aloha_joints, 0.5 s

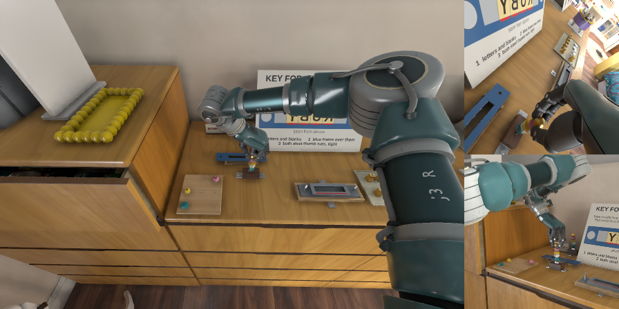R joints 105 14 -116 85 -89 103 -27, 556 -66 106, 0 0 -100, 5 -100 0, 9, tips 15 35 124, 24 58 125, 6 59 125, -10 43 56, -22 42 51. Torso joints 853. Base. Head 0 46. Camera 136 -2 546, 70 0 -72, 0 -100 0
[1.841, 0.237, -2.017, 1.483, -1.554, 1.805, -0.474, 0.09, 0.015, 0.035, 0.124, 0.024, 0.058, 0.125, 0.006, 0.059, 0.125, -0.010, 0.043, 0.056, -0.022, 0.042, 0.051, 0.853, 0.000, 0.000, 0.000, 0.000, 0.798]

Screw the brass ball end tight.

[1.833, 0.227, -2.014, 1.452, -1.535, 1.818, -0.451, 0.00, 0.020, 0.044, 0.121, 0.022, 0.052, 0.123, 0.006, 0.054, 0.123, -0.010, 0.043, 0.056, -0.021, 0.042, 0.051, 0.853, 0.000, 0.000, 0.000, 0.000, 0.798]
